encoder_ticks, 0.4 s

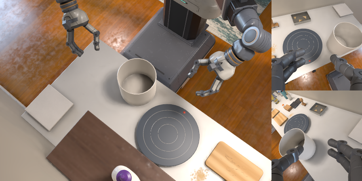R joints -4 101 56 38 -76 55, 599 21 262, 33 63 -70, 68 -68 -29, 50, tips 0 -36 146, 12 31 147, -12 31 147. L joints 49 104 21 39 -94 23, 469 413 267, 56 -32 -76, -44 -90 6, 52, tips 0 37 146, 12 -32 147, -12 -32 147. Torso joints 635. Camera 857 511 1177, -25 -25 -94, -63 78 -5
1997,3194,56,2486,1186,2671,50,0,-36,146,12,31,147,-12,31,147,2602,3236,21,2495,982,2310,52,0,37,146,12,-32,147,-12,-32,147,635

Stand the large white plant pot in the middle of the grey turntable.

1881,3210,23,2290,1250,2970,42,0,-31,145,12,30,146,-12,30,146,2482,3239,9,2401,1041,2422,29,0,20,143,12,-21,145,-12,-21,145,635
